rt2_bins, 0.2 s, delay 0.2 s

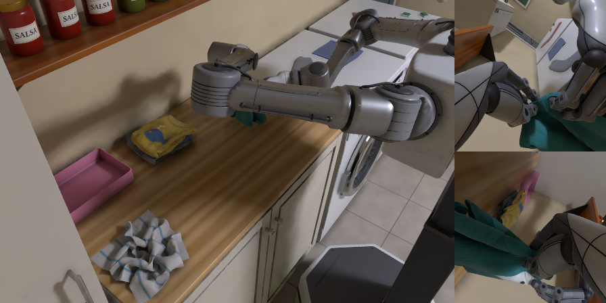R 627 56 179, 96 -3 -27, 3 100 -1, 0, tips 18 47 132, 20 64 136, 6 61 135, -11 57 131. L 677 56 218, 37 -29 -88, -8 93 -35, 0, tips 19 -50 132, 27 -63 136, 5 -61 136, -12 -55 132. Base. Camera -101 976 915, 50 -55 -67, -74 -67 0

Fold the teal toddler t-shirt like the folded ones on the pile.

0 126 126 133 127 137 133 255 128 128 128 128 128 128 128 128 128 128 128 128 128 128 128 128 128 128 255 128 128 128 128 128 128 128 128 128 128 128 128 128 128 128
